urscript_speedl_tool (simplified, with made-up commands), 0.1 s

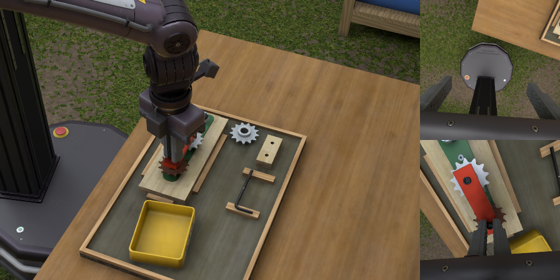R -52 875 800, 0 100 0, 75 0 -66, 8. L -88 642 1198, 0 100 0, -14 0 -99, 110. Camera 956, 1 72 69, 100 -1 0

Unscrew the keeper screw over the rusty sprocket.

right: speedl(in_tool([-0.003, -0.003, -0.001, 0.00, 0.01, -1.63]), a=5)
right: rq_move(254)
left: speedl(in_tool([0.000, 0.000, 0.000, 0.00, 0.00, 0.00]), a=5)
left: rq_move(0)
